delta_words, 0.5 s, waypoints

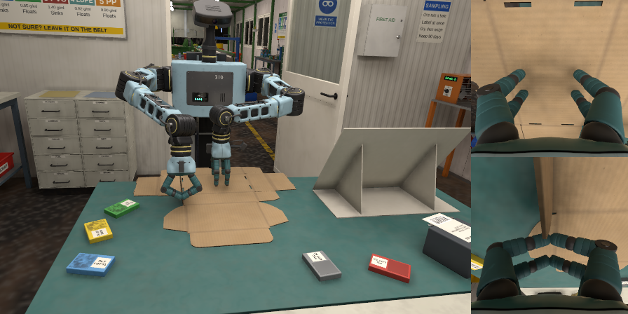R -138 452 862, 4 97 -26, 99 0 17, 0, tips 19 -5 109, 19 8 109, -19 6 109, -19 -7 109. L -36 460 1076, 0 100 2, 16 2 -99, 71, tips 19 43 131, 19 -44 131, -19 -44 131, -19 45 131. Base. Camera 1347, 1 34 94, 100 -4 0

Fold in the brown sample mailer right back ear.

R left 2 down 6 away 12 tipaway 0t500501499i500499499m500498498r500501498 L left 10 down 18 near 4 tipnear 1 open 1t500501500i500500500m500500500r500499500 B500500500
